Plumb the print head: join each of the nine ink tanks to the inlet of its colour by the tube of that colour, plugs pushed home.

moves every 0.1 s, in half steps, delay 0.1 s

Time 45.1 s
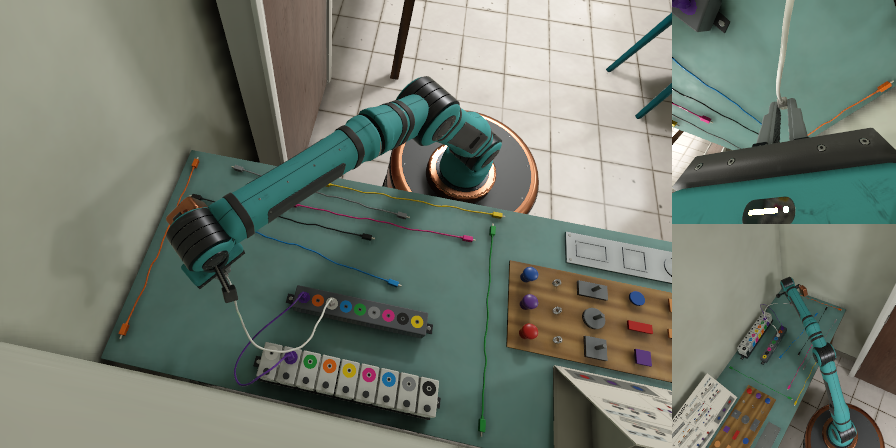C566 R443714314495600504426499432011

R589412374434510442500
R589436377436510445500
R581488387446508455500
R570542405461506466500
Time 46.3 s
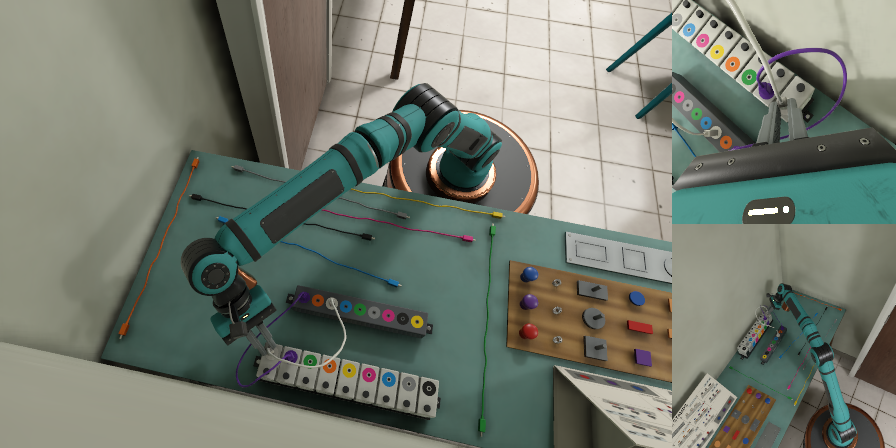C566 R468720276537579451420500440011

hold
hold
hold
hold
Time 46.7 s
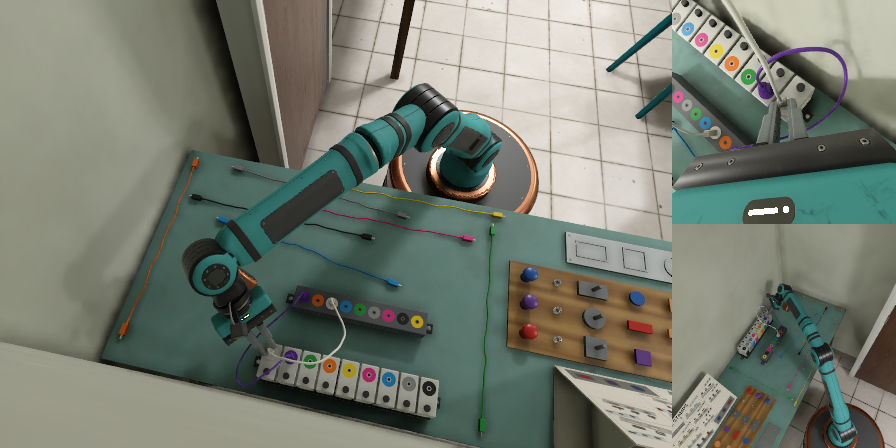C566 R468721276537579451420500440011

hold
hold
R503502500
R502508499
R502514499
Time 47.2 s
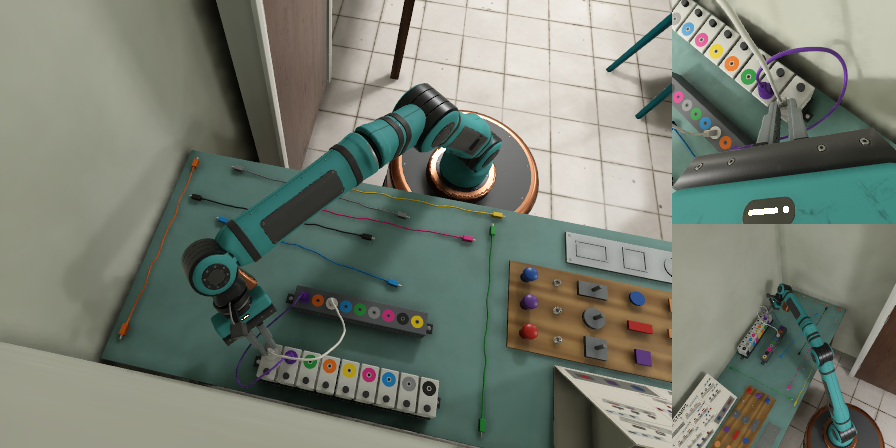C566 R468721276537579451420500440011

R503516500
R503518500
R503520500
R502522499
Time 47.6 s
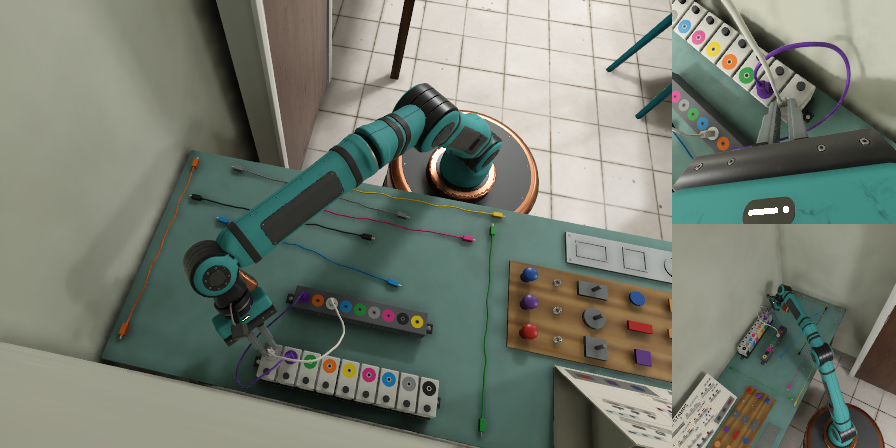C566 R468723276537578450420500440011

R502522499
hold
R503514500
hold
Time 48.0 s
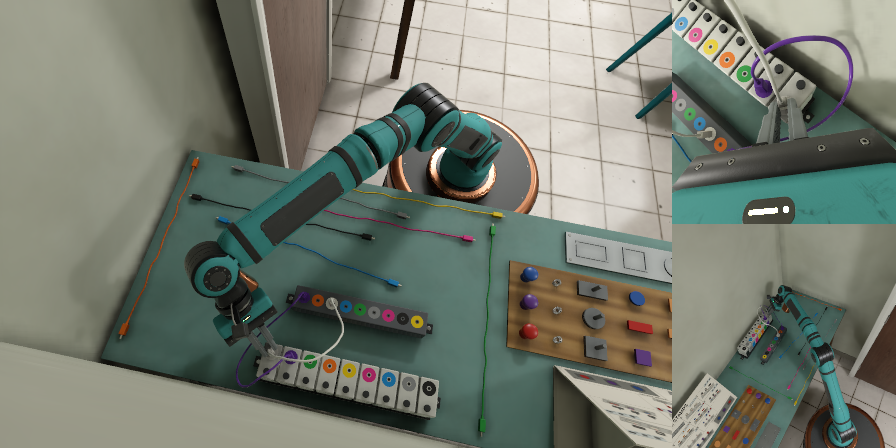C566 R468724276538578450420500440011

hold
hold
R502504499
R502496499
R503494500
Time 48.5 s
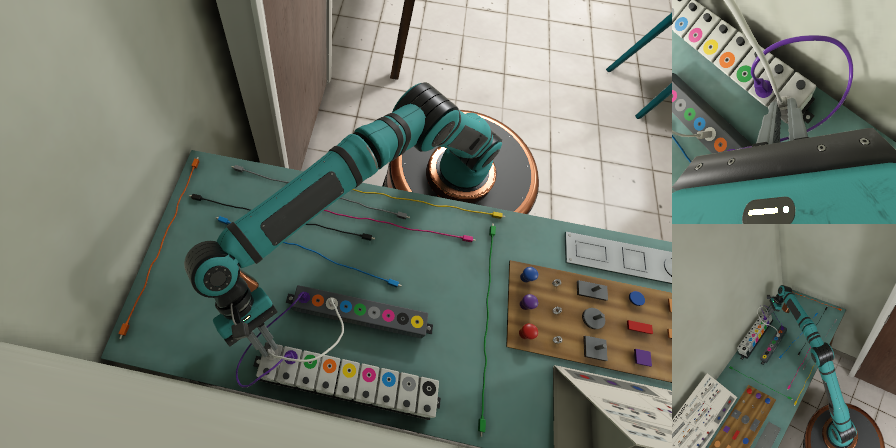C566 R468724276538578450420500440011

hold
hold
R501494502500502500510
R501494502500500500509
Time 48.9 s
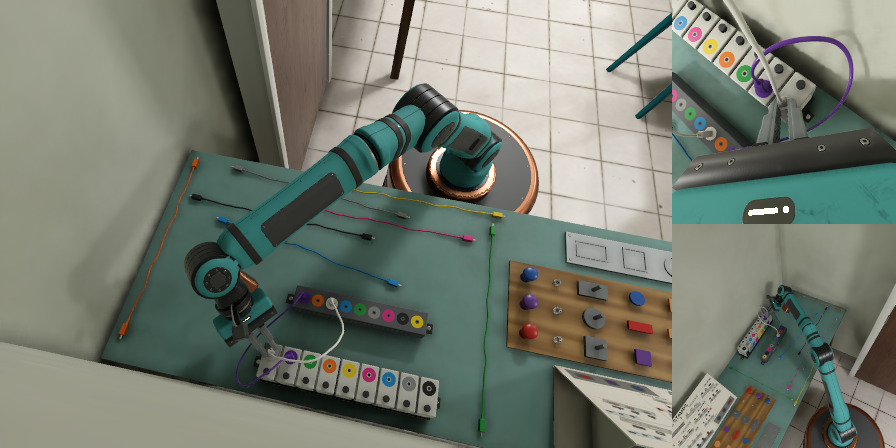C566 R468724276537579451420500440011

hold
hold
R503494500
R501486502
R497464507
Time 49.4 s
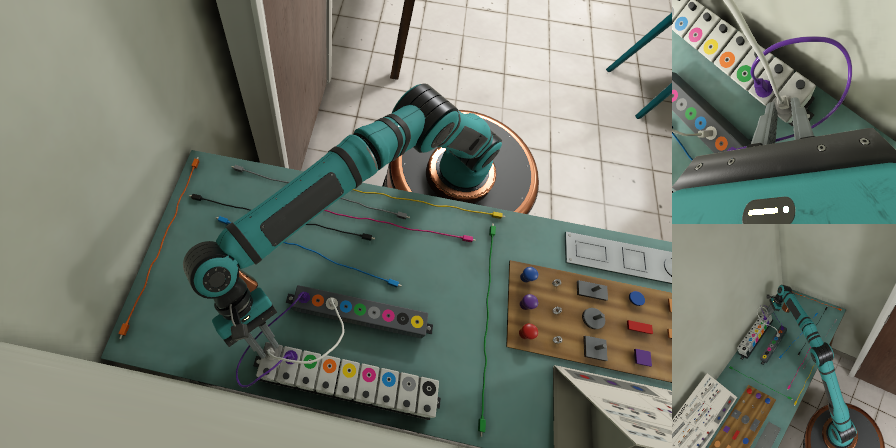C566 R468724276537579451420500440020

R492432513
R490400520
R485376523
R481374531501502502508
